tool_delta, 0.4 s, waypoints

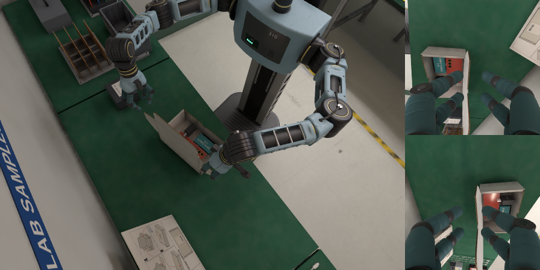R -205 829 494, 12 96 -25, 74 9 67, 26, tips 19 -21 131, 19 21 131, -19 21 131, -19 -21 131. L 55 829 260, -26 96 10, -59 -8 -80, 25, tips 19 21 131, 19 -21 131, -19 -21 131, -19 21 131. Base. Camera 1102, 2 91 40, 100 -2 0

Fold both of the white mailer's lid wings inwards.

R492509554501500501501t500500500i500500501m500500501r500500500 L493492554499500499501t500500500i500500500m500499500r500500500 B500500500
